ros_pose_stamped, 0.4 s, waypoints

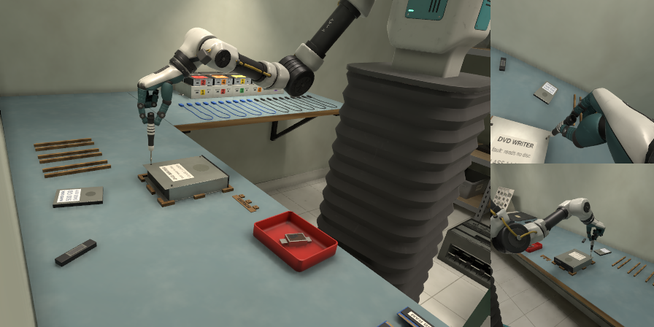R 549 -397 961, 15 5 -99, 93 -35 12, 2, tips 22 36 125, 15 62 125, 6 43 66, -9 41 58, -20 38 54. Base. Camera 968 363 1226, -65 -65 -40, -73 67 9
pose: {position: {x: 0.5488, y: -0.3971, z: 0.9606}, orientation: {x: 0.819, y: 0.569, z: 0.074, w: 0.023}}
gripper: {position: 0.0018}
thumb: {thumb_x: 0.0220, thumb_y: 0.0361, thumb_z: 0.1246}
index: {index_x: 0.0154, index_y: 0.0624, index_z: 0.1255}
middle: {middle_x: 0.0064, middle_y: 0.0433, middle_z: 0.0657}
ring: {ring_x: -0.0095, ring_y: 0.0413, ring_z: 0.0582}
little: {little_x: -0.0202, little_y: 0.0382, little_z: 0.0538}
base: {forward: 0.0000, left: 0.0000, turn_left: 0.000}

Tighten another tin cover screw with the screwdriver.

pose: {position: {x: 0.5480, y: -0.3921, z: 0.9589}, orientation: {x: 0.976, y: 0.202, z: 0.056, w: 0.050}}
gripper: {position: 0.0000}
thumb: {thumb_x: 0.0205, thumb_y: 0.0482, thumb_z: 0.1208}
index: {index_x: 0.0174, index_y: 0.0501, index_z: 0.1217}
middle: {middle_x: 0.0063, middle_y: 0.0434, middle_z: 0.0657}
ring: {ring_x: -0.0096, ring_y: 0.0415, ring_z: 0.0580}
little: {little_x: -0.0203, little_y: 0.0396, little_z: 0.0548}
